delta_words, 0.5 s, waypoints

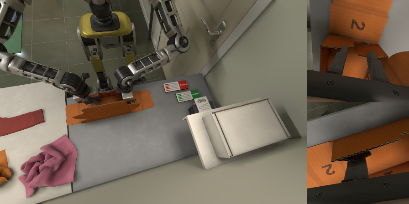R -227 727 252, 23 97 -7, 94 -21 26, 0. L -61 687 262, 1 100 -8, 25 -8 -96, 39. Base. Camera 757, 10 93 34, 99 -11 0

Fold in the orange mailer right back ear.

R left 89 up 7 near 98 tipnear 12 cw 5 tipright 16 L right 2 down 19 away 6 tipaway 2 open 2
